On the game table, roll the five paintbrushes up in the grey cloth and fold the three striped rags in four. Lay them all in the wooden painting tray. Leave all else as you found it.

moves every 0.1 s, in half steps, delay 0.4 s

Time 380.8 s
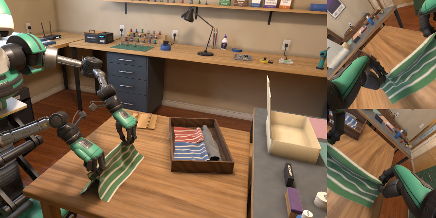C525 R447645427503600499594497467000t516542623i523556625m505555624r490543556l478541551e341619419 L470643474504600498415504553000t515460623i523445624m506445624r490457556l478458551e414591566

R500478500 L502480501499500498500
R500480500 L502484501e503488503
R500482500500502500500 L501486498
R498484499 L501486498
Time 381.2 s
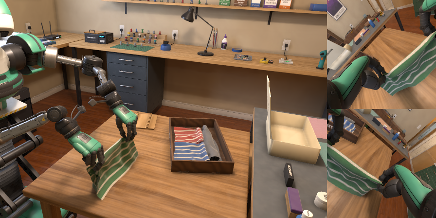C525 R447639426505600499594495466000t516542623i523556625m505555624r490543556l478541551e342618417 L470638474504600497416505554000t515460623i523445624m506445624r490457556l478458551e414589567

R500484500499502498500 L500486500
R498490499 L499492502498500499500
hold
hold
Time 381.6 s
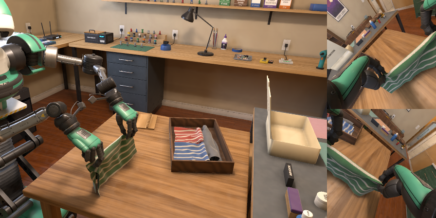C525 R447635426505600498593494465000t516542623i523556625m505555624r490543556l478541551e343617417 L470635474505600497416506554000t515460623i523445624m506445624r490457556l478458551e414587568

hold
hold
hold
hold
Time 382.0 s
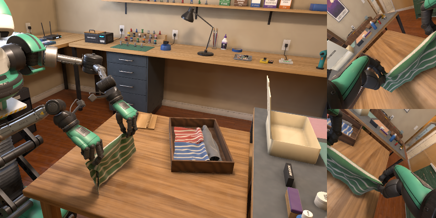C525 R446633426506600497593493464000t516542623i523556625m505555624r490543556l478541551e343617417 L470633474506600496416507554000t515460623i523445624m506445624r490457556l478458551e414587568

hold
hold
hold
hold
